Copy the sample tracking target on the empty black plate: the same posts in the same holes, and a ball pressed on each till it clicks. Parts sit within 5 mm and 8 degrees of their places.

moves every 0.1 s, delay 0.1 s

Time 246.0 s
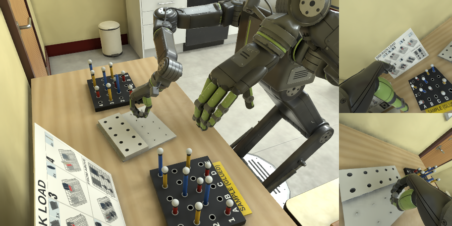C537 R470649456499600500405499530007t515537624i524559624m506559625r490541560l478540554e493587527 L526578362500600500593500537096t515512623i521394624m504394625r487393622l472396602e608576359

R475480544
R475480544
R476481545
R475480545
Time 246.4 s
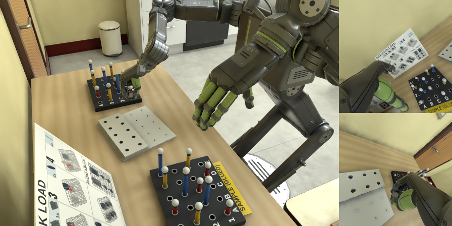C537 R459641475499600500405500530007t515537624i524559624m506558625r490542559l478541553e493582546 L526578361500600500593500537096t515512623i521394624m504394625r487393622l472396602e608576359

R475481545r499501499
R475481545
R477484543t499505499l500500499
R479488539
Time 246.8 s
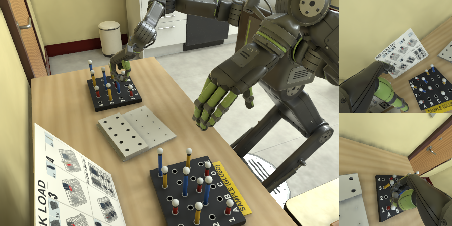C537 R448633494500600500405500530007t515537624i524559624m506558625r490542558l478541553e496579562 L526578361500600500593500537096t515512623i521394624m504394625r487393622l472396602e608576359

R484495530r500500499
R491502518m499496498
R497506508i499498500
R499505502t500505498m500495498l501500499
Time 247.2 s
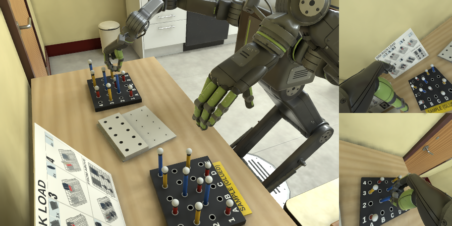C537 R442632504500600500405500530007t515537624i524559624m506558625r490542558l478541553e498579568 L526578362500600500593500537096t515512623i521394624m504394625r487393622l472396602e608576359

R500503501t500506498
Rr500501499
hold
hold
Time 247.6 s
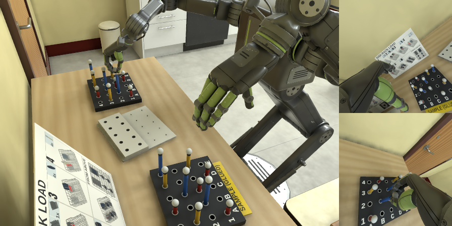C537 R442634505500600500405500530006t515537624i523559625m507558625r490543557l479541552e498580568 L526578361500600500593500537096t515512623i521394624m504394625r487393622l472396602e608576359

R502500501
R503501502
R502502503
R501502502
R501502501
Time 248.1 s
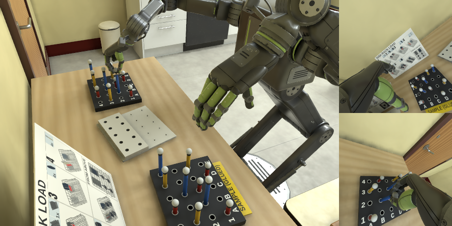C537 R442635505500600500405500530006t515537624i523559625m507558625r490543557l479541552e498580569 L526578361500600500593500537096t515512623i521394624m504394625r487393622l472396602e608576359

R501501501
R501501501
R500501501
R500501501
